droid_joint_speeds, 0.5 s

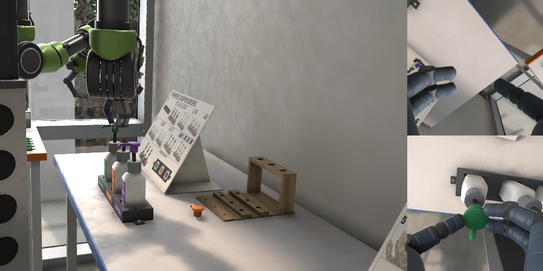R joints -49 -6 108 22 -70 145, 308 102 189, -2 -2 -100, -13 -99 2, 21, tips 0 -20 128, 12 18 130, -12 18 130. L joints 18 -7 118 -42 -107 -102, 367 386 242, 0 0 -100, -34 94 0, 45, tips 0 32 130, 12 -31 131, -12 -31 131. Torso joints 816. Base. Camera -479 -1051 464, 69 69 -20, 71 -70 5

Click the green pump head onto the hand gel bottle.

[0.01, 0.00, -0.08, 0.04, 0.05, -0.03, 0.95, 0.000, 0.000, 0.000, 0.000, 0.000, 0.000, 0.000, 0.000, 0.000, 0.00, 0.00, 0.00, 0.00, 0.00, 0.00, 0.64, 0.000, 0.000, 0.000, 0.000, 0.000, 0.000, 0.000, 0.000, 0.000, 0.000, 0.000, 0.000, 0.000]
